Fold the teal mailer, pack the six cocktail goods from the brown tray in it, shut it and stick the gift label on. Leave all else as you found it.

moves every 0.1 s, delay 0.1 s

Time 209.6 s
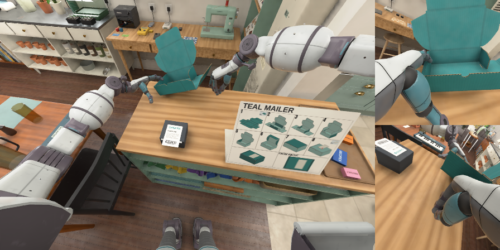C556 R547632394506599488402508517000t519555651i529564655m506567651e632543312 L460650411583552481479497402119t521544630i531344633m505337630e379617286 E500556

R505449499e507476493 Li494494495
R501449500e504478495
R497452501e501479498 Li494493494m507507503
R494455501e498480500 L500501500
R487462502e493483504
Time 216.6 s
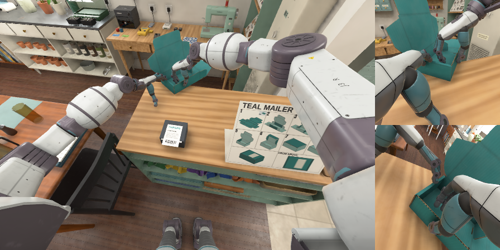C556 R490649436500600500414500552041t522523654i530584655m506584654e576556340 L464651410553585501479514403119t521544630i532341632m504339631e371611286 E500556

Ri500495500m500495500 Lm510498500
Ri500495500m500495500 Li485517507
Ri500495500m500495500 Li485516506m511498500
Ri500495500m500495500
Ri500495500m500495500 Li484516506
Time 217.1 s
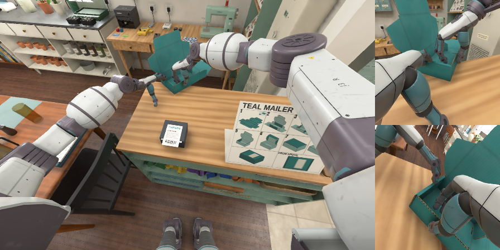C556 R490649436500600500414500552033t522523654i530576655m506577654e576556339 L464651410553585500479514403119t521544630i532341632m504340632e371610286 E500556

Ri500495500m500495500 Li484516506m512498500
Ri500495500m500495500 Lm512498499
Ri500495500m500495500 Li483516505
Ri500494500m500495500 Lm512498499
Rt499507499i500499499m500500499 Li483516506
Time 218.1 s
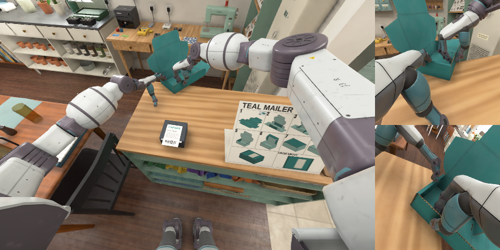C556 R491649436500600500414500552004t521535652i530556650m506562651e577556339 L464651410553585501480513403119t521544630i530340630m504341631e371610286 E500556

R495500501
Rt503530490i498487494
Lm515495499
Ri500487493
hold
Lm516495499
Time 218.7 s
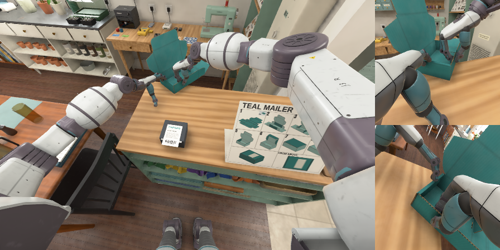C556 R491649436500600500415500552000t521536652i528556651m507555649e577556339 L464651410553585501480513403119t521544630i530340630m504341631e371611286 E500556

Li482518507
hold
Lm517494499
R495501501500501500500
R496501501500505500500
R496501501500508500500e499486502 Lm518494499
R496502502500510500500e497483503 Lm518494498
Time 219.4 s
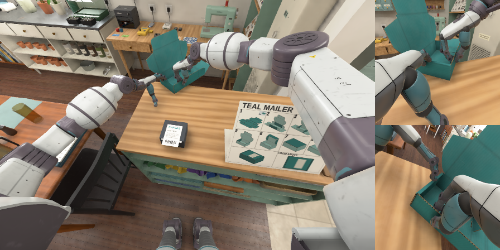C556 R491649436500600500417500555000t522536652i531556651m507555649e577555340 L464651410553585501481513403119t521544630i530340630m504340632e370611286 E500556

R496502502500509500500e497486502 L502508498
Re498493501 L501501496m519494498
Rt505529490 L498495493i482519507
Rt505533489i498484493m500495499 L493490489i483519507
Rt505532489i497481492 L486486486i504492497m503501500
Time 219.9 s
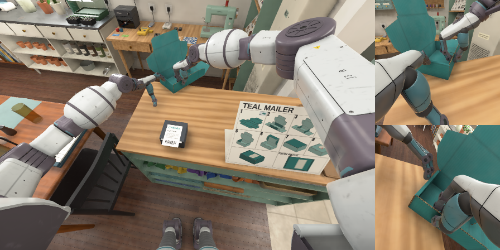C556 R491649436500600500424500565000t521538652i531557651m507556650e576549340 L463650408552585499480511403119t521544630i519353636m514335631e369609285 E500556

R499501498i498479490m500493498 L479485481i510484493m495503500
Rt505528491i499483492 L474492481498501499500i511485493m489505502
Rt505523493i499488495m500494498 L472496489497500495500i508490495m490506502
L472499498496500492500m493505502
Rt506525492 L472501501495499490500m496502501
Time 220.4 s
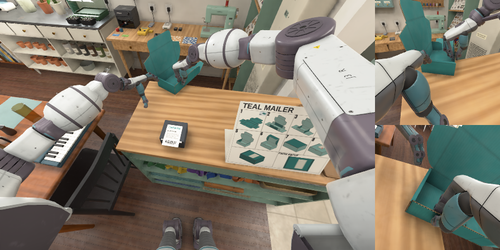C556 R490648436500600500424500565000t520537653i529554652m506556652e576549340 L452644400554584496479509403119t521545630i529342632m510338631e360604278 E500556

L472501502495499490500e494496492
Rt506529490i500488494m501494496 L472500501495499491500m499500500
Rt506532489i500486493m501493496 L472500501496499491500
Rt506528491i500489494m500494496 L473502499495499491500
Rt506529490i500488494 L473501500495498491500
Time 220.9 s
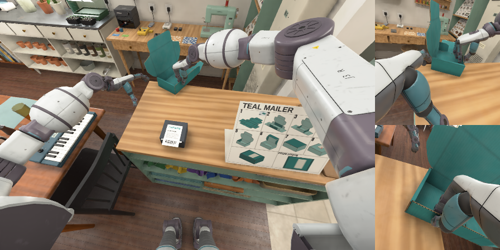C556 R490649436500600500424500564000t520537653i529553651m508555652e576549340 L438643401568573490481504402119t521545630i530340631m506339631e357603274 E500556

Rt507532488i499486492m499493495 L473499501496498491500
Rt507535487i499483491m502492495 L477501501496499492500
L487501501
Rt507534487
L501501500500500500500
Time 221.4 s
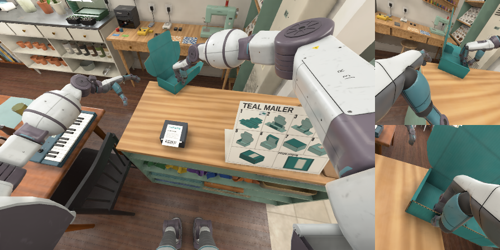C556 R491649436500600500423500564000t520537653i530554652m505556652e576549340 L426643401577562487484499401119t521545630i530340631m506339631e357605272 E500556

hold
R499502499 L498501499
R497502495 L492501498
R493502489500501500500 L487501497
R489502484500502500500m503491494 L484500496
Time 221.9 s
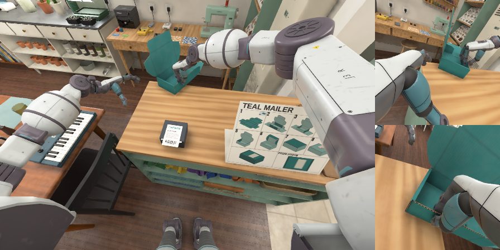C556 R490649436500600500424500564000t520537653i530554652m505556652e576549340 L425643401577562487484499401119t521545630i530340631m506339631e357605271 E500556

R486502479500503500500e496476502 L484500496
R484502475500506500500e492469502 L484500497
R483502474500509500500e489468502 L485501497
R485501476500510500500e487472501 L486500497
R487502478500511500500e490479500 L488501497
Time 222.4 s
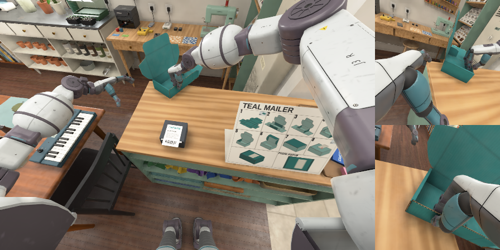C556 R483649425500600500430500571000t520537653i530554652m505556651e574536341 L417643399577562487484499401119t521545630i530340631m506339631e354604268 E500556

R487502478499513500500e497492500 L492499498
R488502478499516500500e507509500
R488502478500518499500e510518500 L500501500
R487502479501519499500e504516500
R486501480501519500500t508534488m503490494e496511501
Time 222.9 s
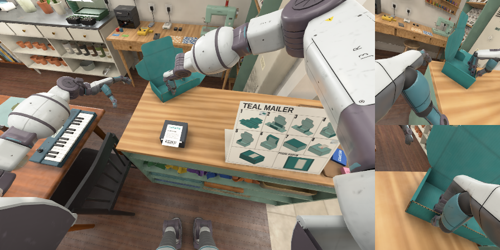C556 R476649413500600499450501587000t520537653i530554652m505556651e574534341 L413643398577562487484499401119t521545630i530340631m506339631e354603267 E500556

R487501480501519500500e493511501
R488502482500520499500e496521501
R491502484500520499500e493522501
R493501486500519499500i498482490
R493501487500518499500 L500499501
